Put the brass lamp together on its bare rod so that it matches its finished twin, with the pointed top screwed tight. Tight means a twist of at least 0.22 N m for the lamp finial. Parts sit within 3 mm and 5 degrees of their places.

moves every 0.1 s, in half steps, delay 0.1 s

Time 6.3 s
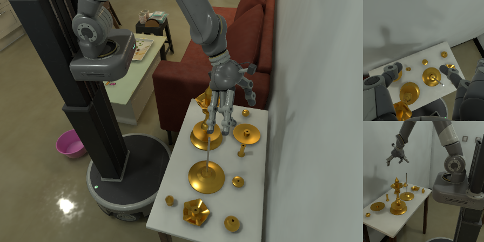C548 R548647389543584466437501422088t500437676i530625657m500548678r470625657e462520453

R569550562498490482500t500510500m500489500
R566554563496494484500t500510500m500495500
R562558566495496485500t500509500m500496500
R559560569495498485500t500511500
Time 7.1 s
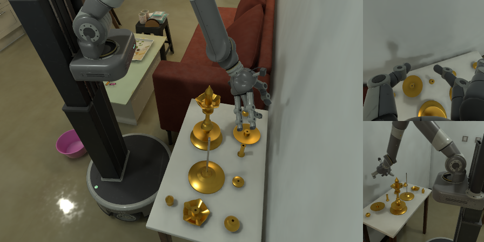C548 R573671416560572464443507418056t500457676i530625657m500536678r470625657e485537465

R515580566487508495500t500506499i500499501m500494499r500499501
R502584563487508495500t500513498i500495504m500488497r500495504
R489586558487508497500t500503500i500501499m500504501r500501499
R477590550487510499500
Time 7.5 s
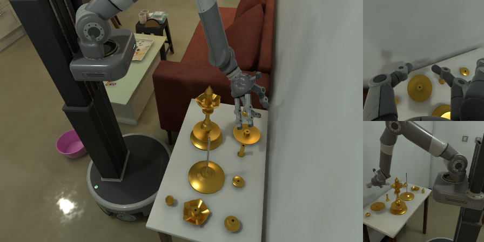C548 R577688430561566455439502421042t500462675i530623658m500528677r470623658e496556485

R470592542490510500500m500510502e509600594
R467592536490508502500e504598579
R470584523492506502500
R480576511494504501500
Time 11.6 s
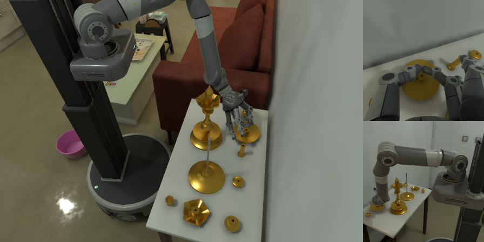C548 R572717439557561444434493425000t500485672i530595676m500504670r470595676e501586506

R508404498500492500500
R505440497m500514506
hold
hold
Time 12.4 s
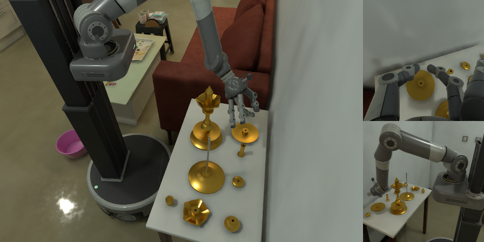C548 R574698439559560447437493422017t500479676i530624657m500519678r470624657e497569503

R499542525501488496500t500485500m500515500
R481560527509494504500t500489500m500511500
R465568518517502513500
R464568502518506514500
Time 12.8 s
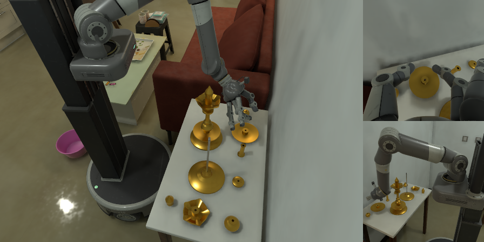C548 R571709444561563453441496419047t500464676i530624657m500534678r470625657e500574500

R473562490513506513500
R489548488
R500534490503500503500
R505522493502500502500
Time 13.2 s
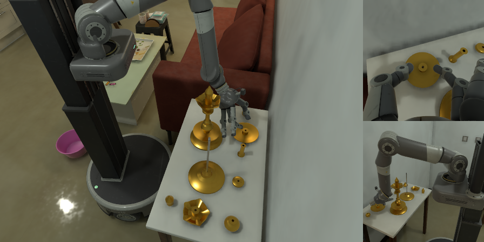C548 R567721443555571456439498421049t500463676i530624657m500535678r470625657e503579495

R503516495
hold
hold
hold
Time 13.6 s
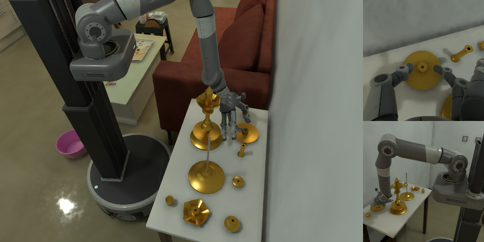C548 R568724442554572456439498421049t500463676i530624657m500535678r470625657e505582494

hold
hold
R505514495
R510528491
R510532491
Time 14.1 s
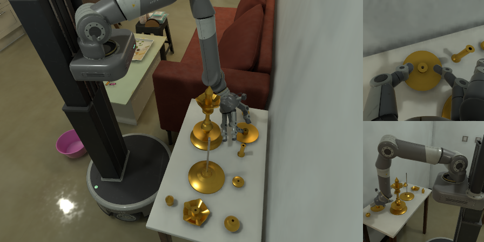C548 R568726441554572456439498421049t500463676i530624657m500535678r470625657e505583493

R507526494
R503520497
R502514500t500504500m500496500
R500510500t500512500m500488500
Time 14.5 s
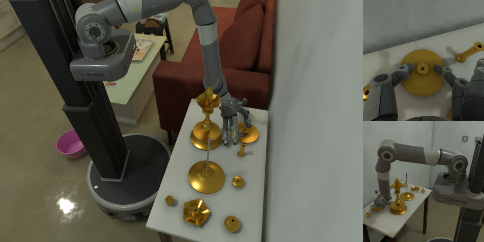C548 R570732440554572456439498421049t500463676i530624657m500535678r470625657e507589492

hold
Rt500512500m500488500
Rt500503499m500496499r500499501
Rt500507497i500497503m500489496r500495505
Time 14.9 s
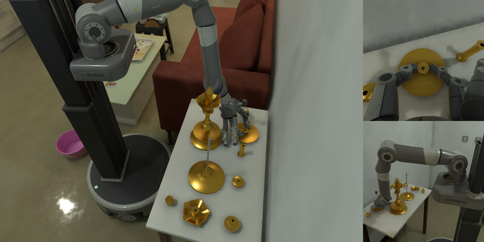C548 R570733440554572456439498421026t500473676i530624657m500523678r470625657e507590492

Rt500514494i500494506m500479491r500493506
Rt500518493i500493506m500474489r500493506
Ri500491507r500492506
R500496500t500518493i500491507m500474489r500492506
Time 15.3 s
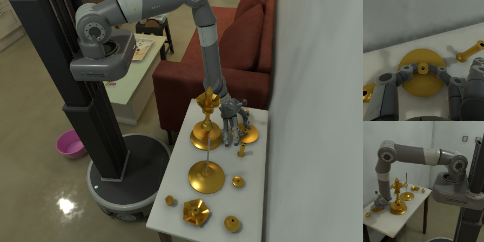C548 R570733440554572456439498421023t500474675i530618663m500521677r470618663e507590492

R500480500t500518494i500494505r500492506
R502460500i500497502r500492505
R506434501r500492505
R506412501502498500500i500497502r500493504e479426505
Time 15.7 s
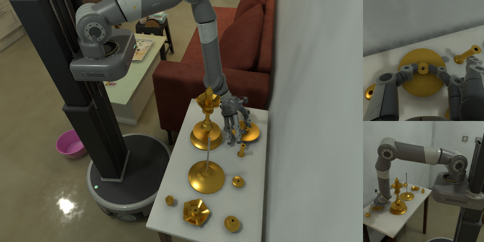C548 R570727440554572456439498421023t500475675i530609670m500521677r470608670e507586492

R512398499r500493504e472414502
R516392496500498500500
R517390492500496500500r500495502
R511392487500496500500
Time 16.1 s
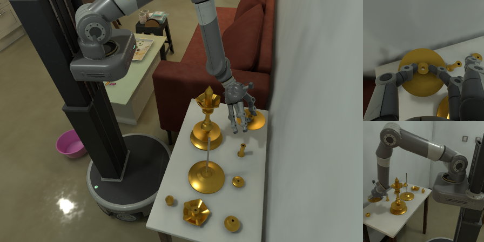C548 R573705440555572458441499419023t500475675i530606671m500521677r470601674e501568492

R503392479500498500500r500497501
R496394472500498500500r500496502
R488398464
R477402454
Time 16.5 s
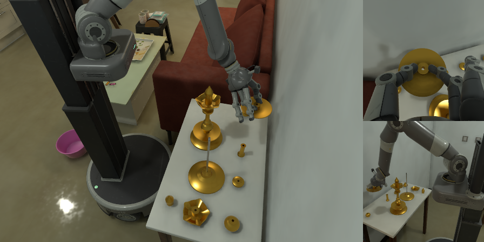C548 R573679433556572460443499418023t500475675i530606672m500521677r470595676e488545486

R468410448502502500500
R460418441502504500500
R453428437500506500500
R444436433500508500500
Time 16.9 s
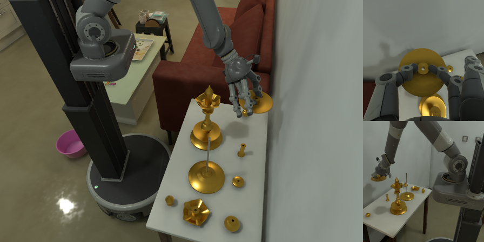C548 R566663422556573459441500419023t500475675i530606672m500521677r470594677e479533479

R437448430500510498500
R430460428498510498500
R426474429498510500500
R422484429498510500500
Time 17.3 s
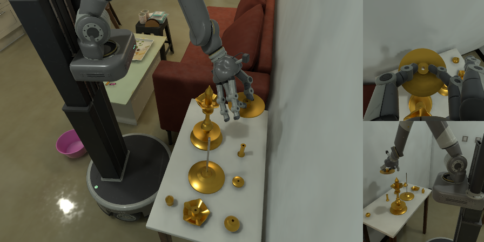C548 R551652406553572455436500423023t500475675i530606672m500521677r470594677e467523470

R419494432498510500500e470482460
R417500433500510500500e475486461
R416508437500510500500e478492458
R419516440498510500500
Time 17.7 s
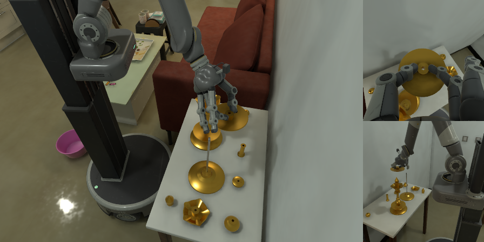C548 R533652391550572451430499428023t500475675i530606672m500521677r470594677e460518461

R434520451498508502500
R451524466500506502500
R469524480
R483520489500504500500
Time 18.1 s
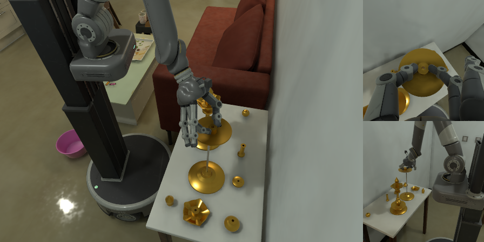C548 R519657381546572448427499432023t500475675i530606672m500521677r470594677e459519452

R493514495
R498510500
R498504500
hold
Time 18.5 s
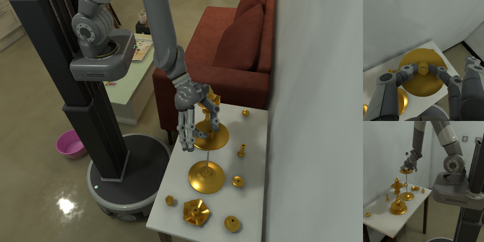C548 R518661380546572448426498433023t500475675i530606672m500521677r470594677e462521449

hold
hold
R498504500
R498510500
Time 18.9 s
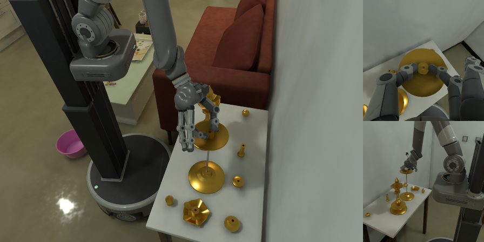C548 R518661380546572448426498433023t500475675i530606672m500521677r470594677e462521449

R500510502
R500508502
R498508502
R498506500
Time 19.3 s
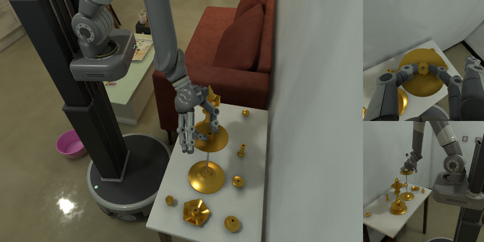C548 R518664380546572448426498433023t500475675i530606672m500521677r470594677e465523448

R500502500
hold
hold
R498516500
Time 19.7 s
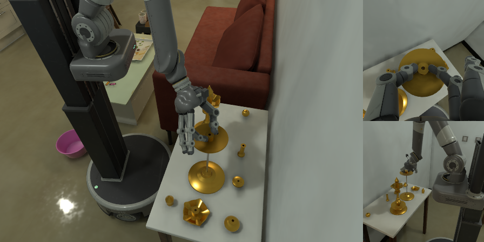C548 R518665380546572448426498433023t500475675i530606672m500521677r470594677e466523448

R498538500
R500560500
R500572500
R498578500
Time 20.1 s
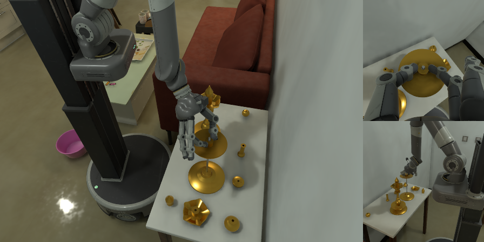C548 R518677380546572448426498433023t500475675i530606672m500521677r470594677e477533442

R498580500
R498580500e560574474
R498580500e556578477
R498582502e550580476
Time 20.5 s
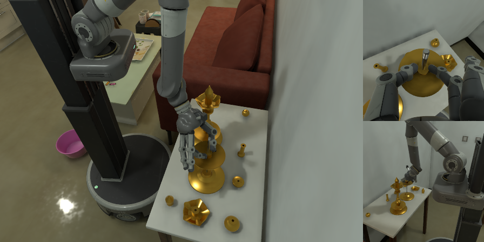C548 R518693380546572448426498433023t500475675i530606672m500521677r470594677e487545437

R500582500e544580476
R500576500e536576479
R498570500t500519493m500475490e529572483
R498556500e522558489
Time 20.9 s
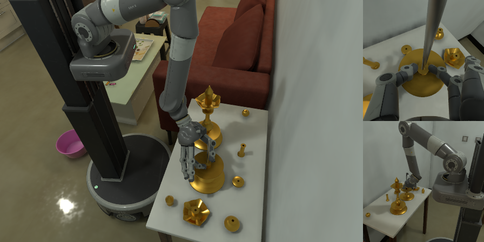C548 R518712380546572448426498433023t500475675i530606672m500521677r470594677e497563432

R498540500
R498526502
R500520500t500514495m500481493
R500512500t500505499m500493498
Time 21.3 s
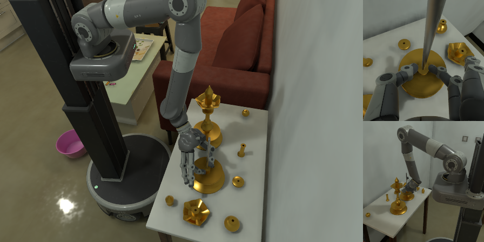C548 R518721380546572448426499433023t500475675i530606672m500521677r470594677e501574430

Rt500499500m500501500
Rt500498500m500502500
Rt500497500m500503500
Rt500496500m500503500
Rt500489500i500509494m500511500r500515492
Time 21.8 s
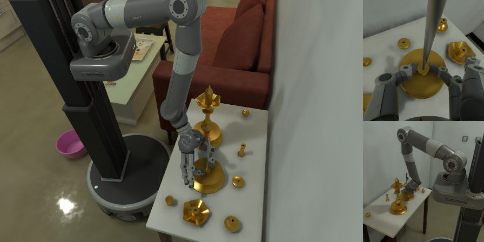C548 R518722380546572448426498433030t500471676i530606672m500525677r470594677e501575430

Rt500491500i500514490r500522487
Rr500523486
Ri500509492m500503501r500516489
R497494505t500501500i500508493m500499501r500510492
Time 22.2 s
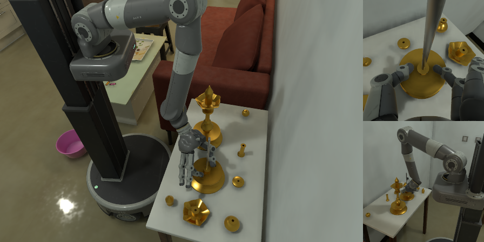C548 R518722380546572448426498433048t500463676i530618663m500535678r470619662e501575430

R491476512i500505496
R487452515498500498500i500503497m500499500r500503497
R490426510495498495500i500505496r500504496
R500412500492498492500
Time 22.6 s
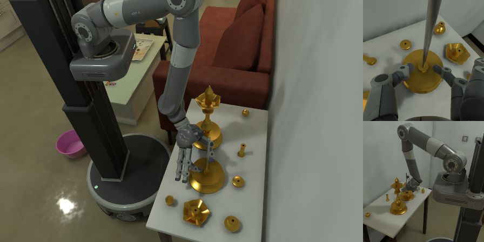C548 R516714383547571447426498433046t500464676i530621660m500533678r470621660e500570431

R513408487491500488500e472432521
R525408476491500488500r500505496
R530410471489498488500
R531410466489498488500r500503497
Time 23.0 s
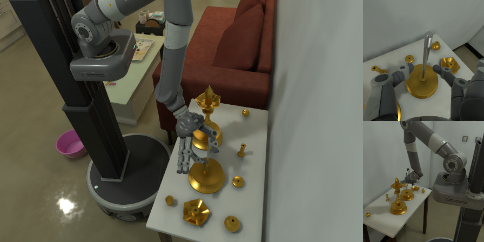C548 R520693379553563443426500432046t500464676i530625657m500534678r470624658e493554435

R531410464493496489500
R528412461496494493500
R524414453497492495500
R521432440497490497500e452460486
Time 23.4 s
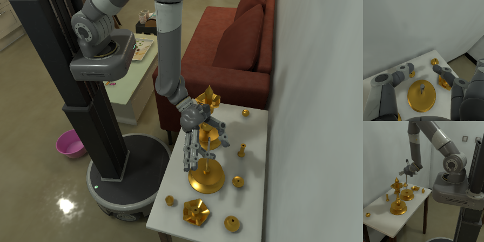C548 R527673371559556442429502430046t500464676i530625657m500534678r470625656e483540436

R515466421500484498500e466488457
R508504410502482500500e480518429
R499542412500484502500r500499501e500544418
R498566427501486504500e515564421
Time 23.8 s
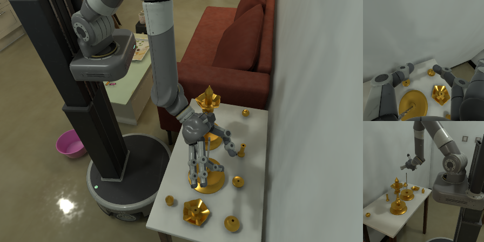C548 R530668353565556449437502422046t500464676i530625657m500534678r470625656e475537427

R501582442500488502500e522578427
R502590452498492502500
R503596460497494503500
R507598466496496501500
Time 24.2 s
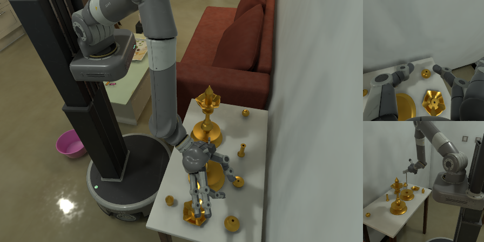C548 R530687341568557454444499417046t500464676i530625657m500534678r470624657e479553411

R507600470496498501500e526600459
R510596473498498500500e524596470
R514584480
R513568487498500500500
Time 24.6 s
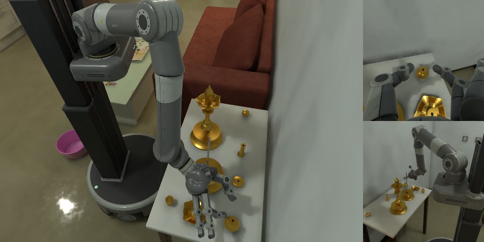C548 R533709333569557454446497416046t500464676i530625657m500534678r470624657e484578400

R510550491
R507536496
R505524497
R503514497
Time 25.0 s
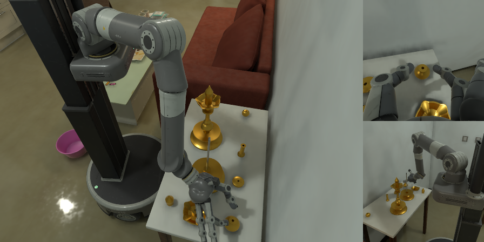C548 R534718331569556454446497416046t500464676i530625657m500534678r470624657e485586399

hold
hold
R507514494
R514528491e508534500
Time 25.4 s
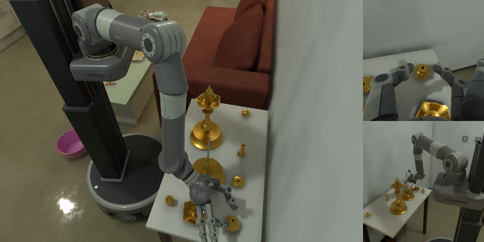C548 R535719331568556454446497416046t500464676i530625657m500534678r470624657e485587398

R514532491e509534502
R511526493e503532497
R503522497e502524498
R502516498t500504500m500496500
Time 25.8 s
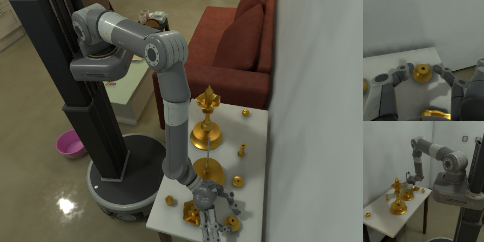C548 R538726329569556454446497416046t500464676i530625657m500534678r470624657e486596398

R500508500t500512500m500488500
R500502502t500512500m500488500
Rt500512500m500488500
R500500500t500502500m500496499
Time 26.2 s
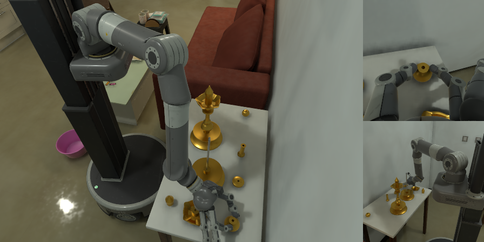C548 R538727329569556454446497416027t500474676i530625657m500523678r470624657e487597398

Rt500506497i500496504m500489495r500496504
Rt500513494i500493506m500479490r500493506
Rt500515494i500493506m500477490r500493506
Rt500509497i500492506m500487495r500492506
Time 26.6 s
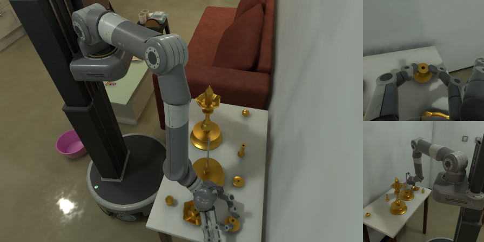C548 R538727329569556454446497416021t500476675i530620661m500520677r470620661e486597398

Rt500509496i500492506m500485494r500492506
Rt500511496i500492506m500482493r500492506
R498500500t500515494i500492505m500478490r500492505
R498490500t500517494i500492505m500475489r500492505
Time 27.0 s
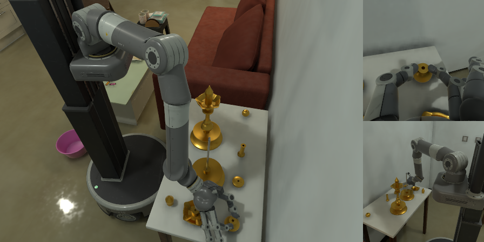C548 R538727329569556454446497416021t500476675i530610669m500520677r470610669e487597398

R498476502t500518493i500493504m500473488
R500452502t500519493i500493504m500472488r500493504
R501432504500498498500i500494503e499438513
R496410511500496498500i500495503m500472487e495424515
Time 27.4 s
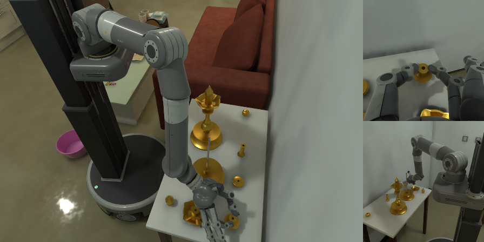C548 R538721329568556454446497416020t500477675i530602673m500520677r470602673e486592398

R494396518500492500500i500496502r500497501
R493390524500490500500
R490392529500490500500m500471487r500497501e475404524
R490396535500488500500i500498500r500496501e472408529
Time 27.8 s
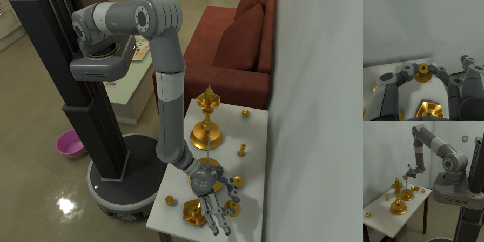C548 R536699334571556457451497413020t500477675i530598675m500520677r470598675e483572402

R487398540500486500500e466410530
R482402545502484500500i500498501r500498501e460412534
R481404551502484500500
R476410559500484500500
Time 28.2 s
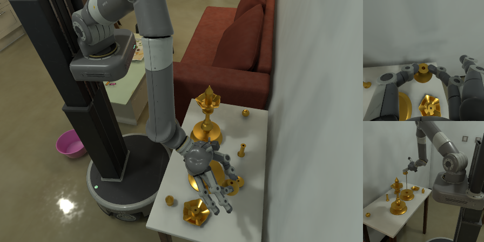C548 R533677343575557465460497408020t500477675i530596676m500520677r470595676e476552410

R474416565500482500500
R469424573502482498500
R466432577502482498500e452440542
R465442582500482500500
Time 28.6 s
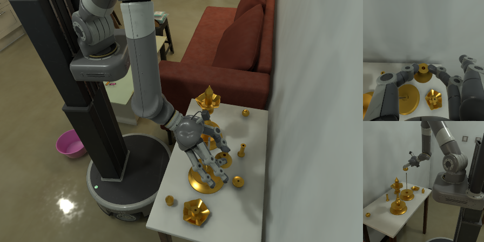C548 R526660358579556474471497404020t500477675i530595677m500520677r470595676e465534419

R466450584500480500500
R469468571500482498500
R473486553500486498500
R483504535
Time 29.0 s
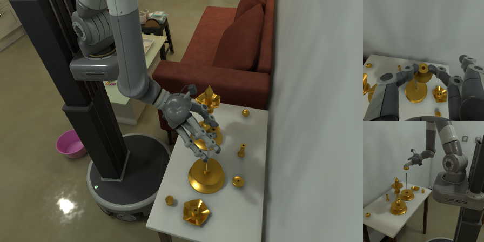C548 R518651376582556485484496401020t500477675i530595677m500520677r470595676e454523428

R492514520502494500500
R498514509
R498510502
R498504502
